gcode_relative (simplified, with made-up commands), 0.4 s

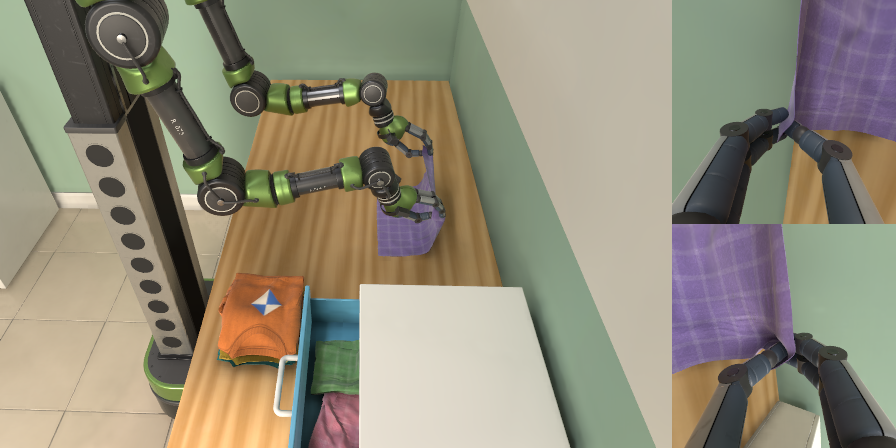R 682 -113 917, 87 20 -46, 47 -1 88, 0, tips 0 -3 145, 12 4 148, -12 4 147. L 681 141 927, 86 -20 -47, -48 -1 -88, 0, tips 0 5 146, 12 -4 147, -12 -2 147. Base. Camera 470 -1089 1765, -3 74 -67, 100 3 -1

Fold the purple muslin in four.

T1 G91 G1 X-13.4 Y-0.2 Z-5.4 A0.0 B1.7 C0.0 S0.6
T2 G91 G1 X-13.6 Y0.3 Z-6.2 A0.0 B1.1 C0.0 S0.0
